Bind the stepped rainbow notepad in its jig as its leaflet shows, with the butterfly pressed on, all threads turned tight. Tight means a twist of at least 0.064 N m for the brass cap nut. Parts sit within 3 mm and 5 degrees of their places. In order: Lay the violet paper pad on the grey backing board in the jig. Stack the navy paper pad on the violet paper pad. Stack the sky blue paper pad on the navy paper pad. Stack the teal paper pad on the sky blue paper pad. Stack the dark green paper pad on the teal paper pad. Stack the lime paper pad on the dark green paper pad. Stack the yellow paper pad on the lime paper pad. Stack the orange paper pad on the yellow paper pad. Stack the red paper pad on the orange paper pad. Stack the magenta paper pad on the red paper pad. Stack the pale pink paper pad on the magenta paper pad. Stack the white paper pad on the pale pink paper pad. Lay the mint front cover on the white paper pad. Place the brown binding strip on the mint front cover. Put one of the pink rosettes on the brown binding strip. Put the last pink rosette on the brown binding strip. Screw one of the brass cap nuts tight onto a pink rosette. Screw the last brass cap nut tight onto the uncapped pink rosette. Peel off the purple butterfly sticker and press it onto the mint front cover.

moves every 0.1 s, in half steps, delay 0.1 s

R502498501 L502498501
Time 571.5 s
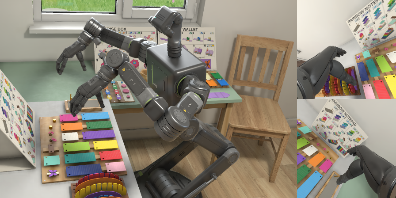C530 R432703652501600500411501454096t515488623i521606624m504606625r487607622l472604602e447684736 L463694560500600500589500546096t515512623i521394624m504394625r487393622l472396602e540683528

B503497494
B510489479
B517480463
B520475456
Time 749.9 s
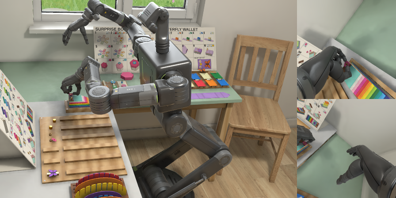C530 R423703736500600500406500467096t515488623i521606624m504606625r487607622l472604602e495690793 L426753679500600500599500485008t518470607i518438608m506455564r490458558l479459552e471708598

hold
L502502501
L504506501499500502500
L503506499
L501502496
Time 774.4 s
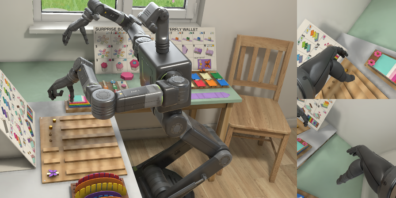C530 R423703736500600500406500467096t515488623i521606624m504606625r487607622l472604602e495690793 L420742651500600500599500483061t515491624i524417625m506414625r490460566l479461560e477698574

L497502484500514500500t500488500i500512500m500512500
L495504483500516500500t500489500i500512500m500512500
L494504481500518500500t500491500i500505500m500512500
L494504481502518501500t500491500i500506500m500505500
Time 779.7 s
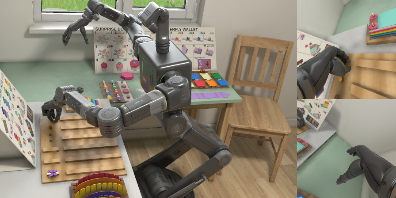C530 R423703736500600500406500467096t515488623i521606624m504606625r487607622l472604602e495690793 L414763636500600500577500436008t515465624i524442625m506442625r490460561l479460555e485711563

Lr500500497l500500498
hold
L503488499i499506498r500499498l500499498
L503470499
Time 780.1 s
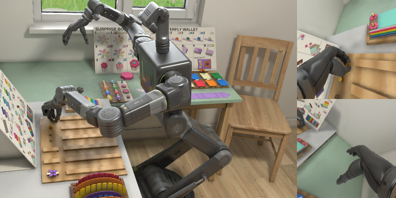C530 R423703736500600500406500467096t515488623i521606624m504606625r487607622l472604602e495690793 L414763636500600500577500436008t515465624i524442625m506442625r490460558l479460553e485711563

L503460503500492500500
L507462511500480500500r499499499l500499499
L509470516500470500500e489478507
L510476518500464500500
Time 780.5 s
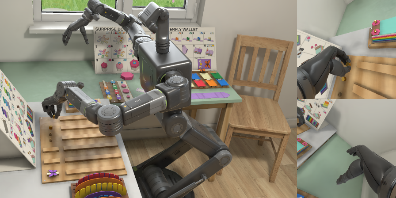C530 R423703736500600500406500467096t515488623i521606624m504606625r487607622l472604602e495690793 L415755638500600500585500447008t515465624i524442625m506442625r490458557l478459551e484707563

L511480517500462500500r500499499
L510480518500462500500
L510480518500462500500
L510480518499462502500
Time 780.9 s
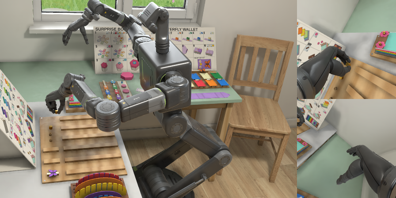C530 R423703736500600500406500467096t515488623i521606624m504606625r487607622l472604602e495691793 L416752642500600500595500468008t515465624i524442625m506442625r490458556l478458551e481705567

L511482517499462502500
L511482517500464500500
L510482518500464500500e480486538
L510480518500462500500e479484541
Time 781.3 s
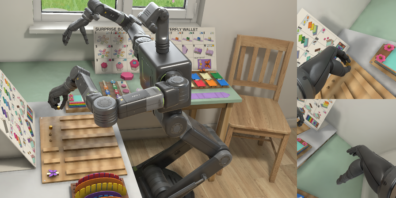C530 R423703736500600500406500467096t515488623i521606624m504606625r487607622l472604602e495690793 L418749646500600500600500495008t515465624i524442625m506442625r490458556l478458551e478703573

L509480516500462500500e480488544
L509482516500462500500e482492547
L510482518500462500500e481490548
L512482519500464500500
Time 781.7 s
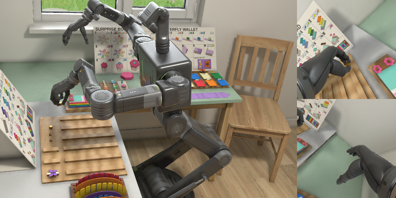C530 R423703736500600500406500467096t515488623i521606624m504606625r487607622l472604602e495690793 L420745650499600500596500526007t515465624i524443625m506442625r490458556l478458551e474701582

L515484529498464499500e482482557
L523484544500462500500e481464572
L529490561500464500500e483454585
L536496574500466500500e487466599
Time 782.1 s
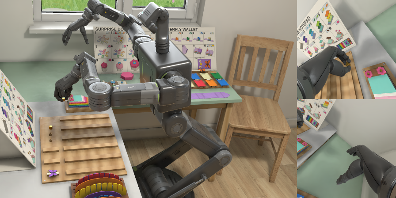C530 R423703736500600500406500467096t515488623i521606624m504606625r487607622l472604602e495690793 L424742659500600500586500551007t515465624i524443625m506442625r490458556l478458551e471695596

L533502569500474500500e492474588
L525514545500484500500e497486558
L512514519500492500500
L505510504
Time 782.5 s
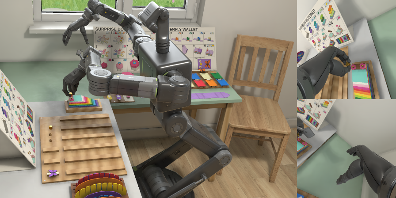C530 R423703736500600500406500467096t515488623i521606624m504606625r487607622l472604602e495691793 L429745669499600500578501563007t515465624i524443625m506442625r490458556l478458551e470692608

hold
hold
hold
L502502501
L501506503
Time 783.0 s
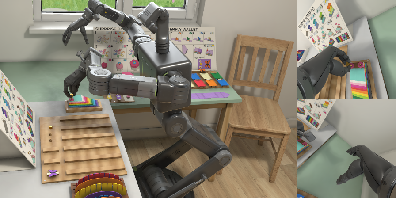C530 R423703736500600500406500467096t515488623i521606624m504606625r487607622l472604602e495691793 L429745670500600500578500563007t515465624i524443625m506442625r490458556l478458551e470692609

L501510503501498498500
L502512501
L503508499500500500500
hold
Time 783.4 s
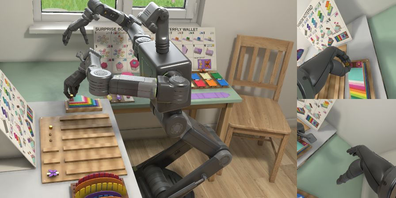C530 R423703736500600500406500467096t515488623i521606624m504606625r487607622l472604602e495691793 L429747670500600500578500563007t515465624i524443625m506442624r490458556l478458551e470694610

L501500496
hold
hold
L501502498
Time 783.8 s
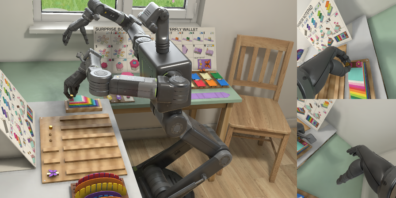C530 R423703736500600500406500467096t515488623i521606624m504606625r487607622l472604602e495691793 L429747670500600500578500563007t515465624i524443625m506442624r490458556l478458551e470694610

L499502497
L499502496
L500502494
L503502492
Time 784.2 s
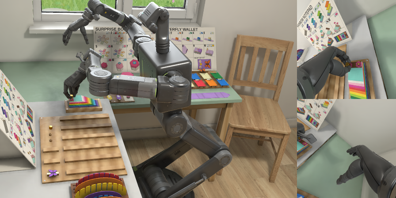C530 R423703736500600500406500467096t515488623i521606624m504606625r487607622l472604602e495691793 L429748670500600500578500563007t515465624i524443625m506443624r490458556l478458551e470694609

L504502495
L504502499
L502502501
hold
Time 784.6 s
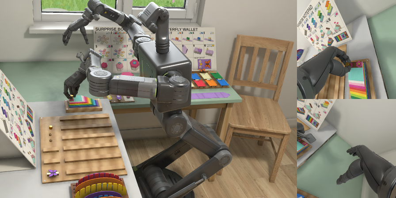C530 R423703736500600500406500467096t515488623i521606624m504606625r487607622l472604602e495691793 L429748670500600500578500563007t515465624i524443625m506443624r490458556l478458551e470694609

L501502498
hold
hold
L499502497
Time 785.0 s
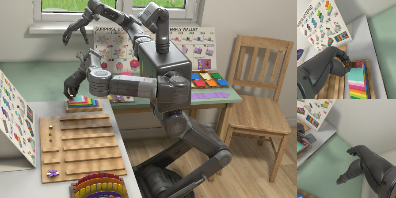C530 R423703736500600500406500467096t515488623i521606624m504606625r487607622l472604602e495691793 L429748670500600500578500563007t515465624i524443625m506443624r490458556l478458551e470694610

L498502499
L499502496
L501502492
L505502493
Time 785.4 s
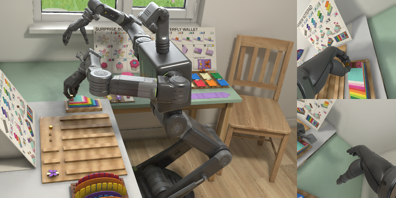C530 R423703736500600500406500467096t515488623i521606624m504606625r487607622l472604602e495691793 L428748670500600500578500563007t515465624i524443625m506443624r490458556l478458551e470694609

L506502496
L506498502
L502496505
L501496503
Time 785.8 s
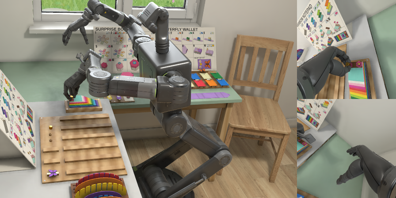C530 R423703736500600500406500467096t515488623i521606624m504606625r487607622l472604602e495691793 L429748670500600500578500563007t515464624i524442625m506442625r490458556l478458551e470694609

L501498498t502491498i498506498m500505498r500499499
hold
hold
hold
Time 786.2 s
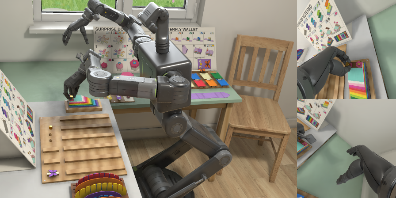C530 R423703736500600500406500467096t515488623i521606624m504606625r487607622l472604602e495691793 L429748670500600500578500563007t515465624i523443625m506442625r490457556l478458551e470694609

L501496498500502500500
L503496499500512500500
L503498497500548500500
L503498497500586500500e505506425
L503498497502606501500
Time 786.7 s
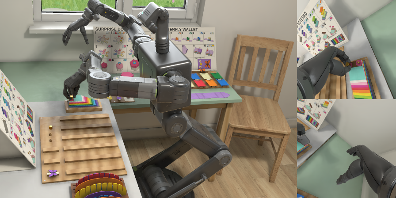C530 R423703736500600500406500467096t515488623i521606624m504606625r487607622l472604602e495690793 L429748670501600499597500525007t516465624i523442625m506443625r490457556l478458551e470694601

L503498497502610501500
L503498499502612501500
L503498499500610500500e519500428
L503496499502600501500
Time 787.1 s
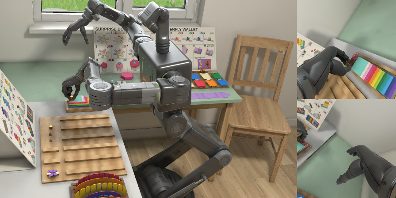C530 R423703735500600500406500467096t515488623i521606624m504606625r487607622l472604602e495690793 L429748669500600499590499457007t516465624i523442625m506443625r490457556l478458551e474695583

L501496498502588501500
L501496498503582499500
L501496498502582501500t500490496
L501498498502582501500
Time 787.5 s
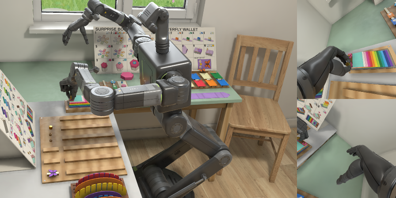C530 R423703736500600500406500467096t515488623i521606624m504606625r487607622l472604602e495691793 L428748669500600500542500409007t516465624i523442625m506443625r490457556l478458551e475698578

L501498498500586500500
L501496498500590500500
L502496501502596501500e481510572
L502498501502602501500e478486594
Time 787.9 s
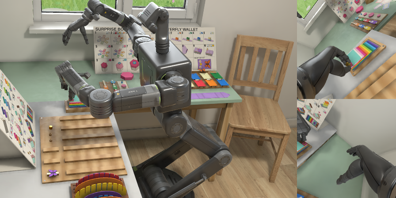C530 R423703736500600500406500467096t515488623i521606624m504606625r487607622l472604602e495691793 L428748669501600500486500401007t516465624i523442625m506443625r490457556l478458551e473704588

L502496501499602502500
L502496501499590502500t499490497
L503496499500578500500
L505498498499564502500t499493498i499504499m500503499e501470600
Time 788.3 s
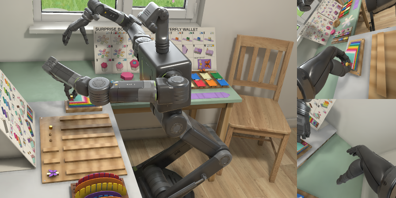C530 R423703736500600500406500467096t515488623i521606624m504606625r487607622l472604602e495690793 L428748669501600501429501430007t515465624i523443625m506443625r490457556l478458551e470700610

L505498498497536501500t500498500i500501500m500501500
L503496497497504501500t501500500i500499500m500499500
L504498495497464501500t501501500i500498500m500498500e495498441
L504498495499432502500t501501500i500497500m500498500
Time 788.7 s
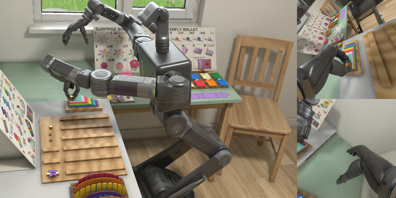C530 R423703736500600500406500467096t515488623i521606624m504606625r487607622l472604602e495690793 L428748670500600500425500434011t515467624i523441625m506442625r490457556l478458551e470697612

L504496495499412502500t500502499i500497500m500497500
L503496497502400501500i500497500m500497500e514494382
L503496499502398501500m500498499
L504496499502398501500e520454418
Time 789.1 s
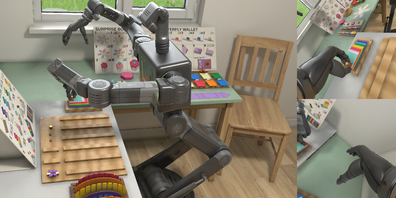C530 R423703735500600500406500467096t515488623i521606624m504606625r487607622l472604602e495690793 L428748669500600499492499400016t515469624i523438625m506438625r490457556l478458551e472696588

L504498501502408501500e516432448
L504498499502420501500t500501501i500499500m500499501r500501502l500501503
L504498499502428501500r500502506e511412500
L503496499502434501500i500498500m500499501r500502504l501502506
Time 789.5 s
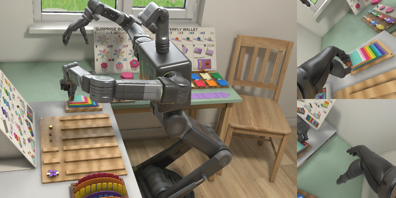C530 R423703736500600500406500467096t515488623i521606624m504606625r487607622l472604602e495690793 L429748669500600500548499412018t515470624i523437625m506437625r490459559l478459554e475680581

L503496499502438501500m500499500r500503504l501501504
L504498499502440501500r500501505l500500503e503456527
L504498501500438500500l500500502e496502511
L502498501500424500500l500500502e485542512
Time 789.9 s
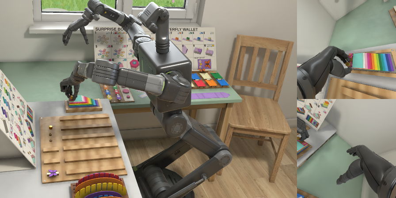C530 R423703736500600500406500467096t515488623i521606624m504606625r487607622l472604602e495691793 L429748669500600500581499442020t515470624i523436625m506436625r490460565l478460558e476670585

L500496500500408500500r500500502e478562526
L501498503501398503500r500500501e473590541
L501498503499394502500t500497500i500501500m500502500l500501501e473612558
L500498500500396500500t500495500i500504500m500505500e481604578
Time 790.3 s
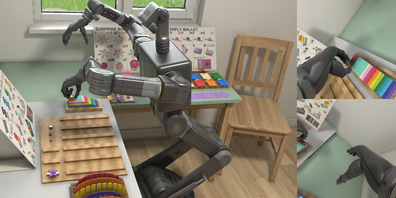C530 R423703736500600500406500467096t515488623i521606624m504606625r487607622l472604602e495691793 L429748670499600501599500510018t515469624i523436625m506437625r490460566l478461559e471688592

L503500499499400497500t500495500
L504500499498434499500t500495500i500504500m500505500
L504500499498480499500t500501500i500504500m500504500
L503500497498536499500i500504500m500501500
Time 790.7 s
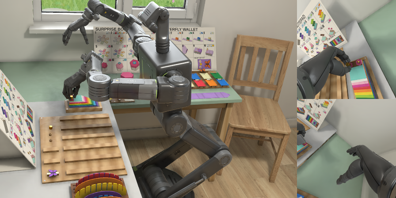C530 R423703736500600500406500467096t515488623i521606624m504606625r487607622l472604602e495690793 L429748670500600500590500543011t515467625i524441625m506441626r490460566l478461560e470696603

L503500497500578500500t500496499i500501500m500502499
L505500498500600500500t501491498i500502499m500503498r500499499l501499498
L505500498500604500500t501487496i499504498m500505497r500500497e516498417
L503498497500606500500i499505498m500505498l501499497
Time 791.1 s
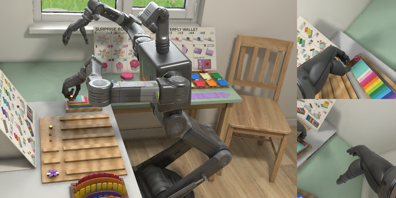C530 R423703735500600500406500467096t515488623i521606624m504606625r487607622l472604602e495690793 L429749669500600500599500484008t516464624i524441625m506442625r490460565l479460558e472695588

L503498499500604500500t500490497i499506498m500506498r500500497
L503496499503596499500r500500497l500500498
L503496499503586499500r500500497l500500498
L503496499502580501500r500500497l500500498
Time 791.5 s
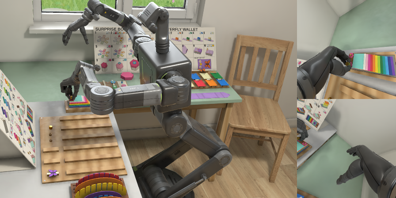C530 R423703735500600500406500467096t515488623i521606624m504606625r487607622l472604602e495690793 L429748669500600499560499420007t516464624i524441625m506442625r490460561l479460555e475697578

L502498501502580501500
L502498501500582500500r500499497l500499498
L503498499500586500500
L503496499500590500500e484516558
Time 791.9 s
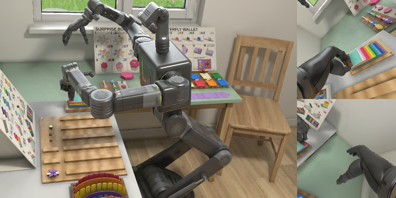C530 R423703736500600500406500467096t515488623i521606624m504606625r487607622l472604602e495690793 L428749669500600499512499401007t516464624i524442625m506443625r490459558l478459553e474703582

L503498499500594500500t499489497i499504499r499499498l500499498e479494578
L502496501500600500500
L502496501502602501500
L503498499500594500500r500498499
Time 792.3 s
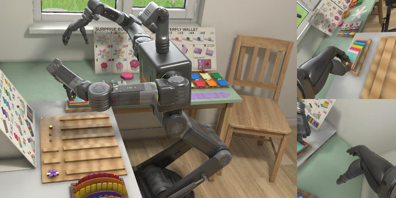C530 R423703736500600500406500467096t515488623i521606624m504606625r487607622l472604602e495690793 L428749669500600501438501421007t515464625i524442625m506443625r490458556l478458551e470702601

L503498499499582502500e498470626
L504496499499550502500
hold
hold
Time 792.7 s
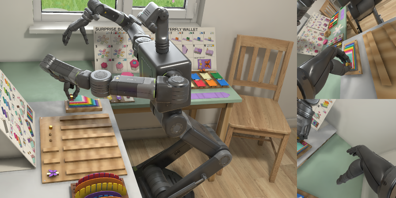C530 R423703736500600500406500467096t515488623i521606624m504606625r487607622l472604602e495690793 L428748669500600501418501443007t515464625i524442625m506443625r490457556l478458551e470698618

hold
Lm500504498
L503498499497498501500t500495498i500502499m500502499
L503496499498490499500t500501500i500499500m500499500
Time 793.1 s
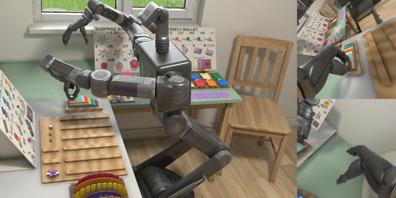C530 R423703736500600500406500467096t515488623i521606624m504606625r487607622l472604602e495690793 L428748669500600500418500443007t515465625i524442625m506443625r490457556l478458551e470698618

L503496499500460500500
L503496497502432501500t500501500i500498500m500498500
L504496495502412501500t500501500i500498500m500498500e505514377
L503496497502402501500t500503500i500496500m500497500
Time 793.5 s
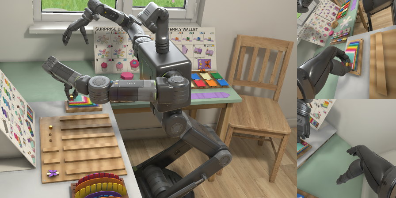C530 R423703735500600500406500467096t515488623i521606624m504606625r487607622l472604602e495690793 L428748669500600499456499410013t515467625i524439625m506439626r490457556l478458551e470701600

L503498497502398501500t500505499i500495500m500495499r500501502l500500502
L503498497502398501500t500504499i500497500m500495499r500502506l501502505e520470412
L504496499502404501500t500502500m500497500r500502504l500501503e516440436
L504496499502416501500r500503504l501502505
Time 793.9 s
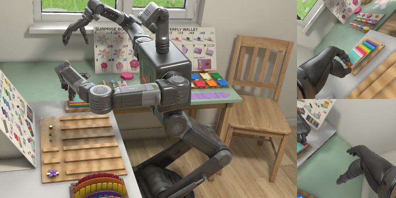C530 R423703735500600500406500467096t515488623i521606624m504606625r487607622l472604602e495690793 L428748669500600499518499402021t515471624i524436625m506435625r490459560l478460555e474695581

L504498499502426501500m500501500r500501505l500501504
L503498499502428501500t500499500m500501500e503452497
L503498499502430501500e499492502
L504498501502428501500r500500502l501500501e495534507
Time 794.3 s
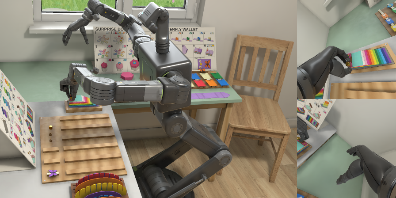C530 R423703736501600500406500467096t515488623i521606624m504606625r487607622l472604602e495691793 L429748669500600500565500424020t515471625i524436625m506436625r490460565l478461559e475686579

L502496501500418500500r500500501e490548522
L502496501500406500500
L502496501500398500500e481528566
L502498501499396502500t500498500e480532582
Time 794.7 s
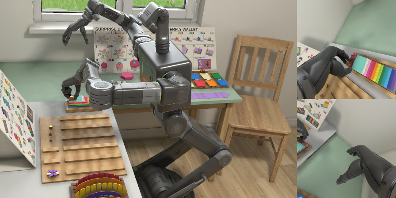C530 R423703735500600500406500467096t515488623i521606624m504606625r487607622l472604602e495690793 L429748669500600501598500478020t515471625i524436625m506436625r490460566l479461559e473694586

L502498501498394499500t500494500i500504500m500504500
L502498501498396499500
L502498501498428499500t500494500i500504500m500505500
L504498499498472499500t500499499i500505500m500505500
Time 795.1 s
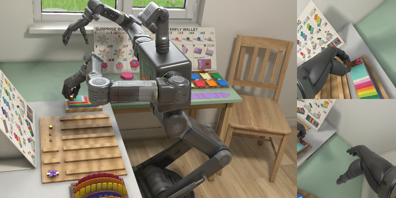C530 R423703736500600500406500467096t515488623i521606624m504606625r487607622l472604602e495690793 L429748670500600501590500544012t515466625i524439625m506439625r490460566l479461559e470699603

L503498497498526499500m500499500
L503500497500572500500t501495498i499501499m500501499e506486441
L503500497500596500500t501490498i499502499m500503498r500499498l500500498
L503500497500604500500t501487497i499504498m500506498r500500497
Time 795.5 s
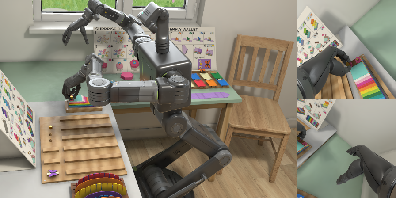C530 R423703735500600500406500467096t515488623i521606624m504606625r487607622l472604602e495690793 L429748669500600500600500496009t516464624i524440625m506440625r490460565l479461559e471697592

L503500497500604500500t500488497l501500497e518500424
L501498496500604500500i499506498r500500497
L501498498500598500500r500500497l501500498e515492457
L501498498502590501500t499491497l500500498
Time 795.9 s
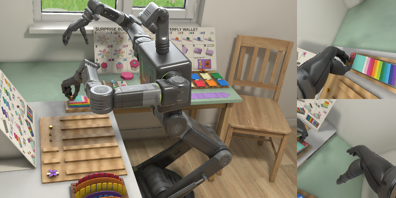C530 R423703735500600500406500467096t515488623i521606624m504606625r487607622l472604602e495690793 L429748669500600499573499431007t516463624i524441625m506440625r490460561l479461556e475696579

L501498498503582499500r500500497l500500498
L501498498503580499500
L500498500502580501500t498491497r500499497l500499498
L502498501500586500500
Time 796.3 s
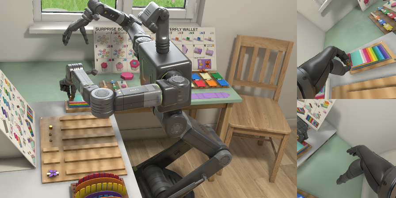C530 R423703736500600500406500467096t515488623i521606624m504606625r487607622l472604602e495690793 L429748669500600500530500405007t516463624i524441625m506441625r490460559l479460554e475701579

L503498499500592500500e483520560
L502498501500598500500r499499498l500499498e477492577
L502498501502602501500e476480598
L502498501501600503500
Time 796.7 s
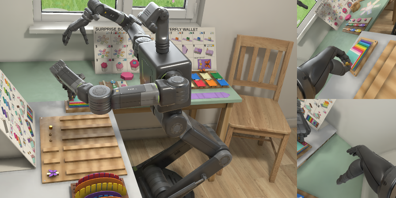C530 R423703736500600500406500467096t515488623i521606624m504606625r487607622l472604602e495691793 L428749669500600500462500407007t515463624i524441625m506441625r490459557l478459552e471701595

L502496501499594502500i499504499r500498499l500499499
L504498499497584501500t499492497i499503499m500503498r500499500e500474633
L504496499498552499500t500497499i500501499m500501499
L504496499500512500500t501500500i500499500m500499500r500501500l500501501
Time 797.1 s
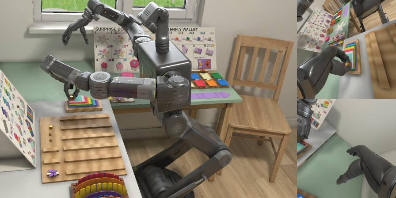C530 R423703736500600500406500467096t515488623i521606624m504606625r487607622l472604602e495690793 L428748669500600500419500442008t515465624i524442625m506441625r490458556l478458551e470697617

L503498497499466502500t500501500i500498500m500498500r500501500e494500445
L504498495497432501500i500497500m500497500
L504498495500412500500t499501499i500497500m500497500
L503498497502400501500t500503499i500496500m500496500e512494379
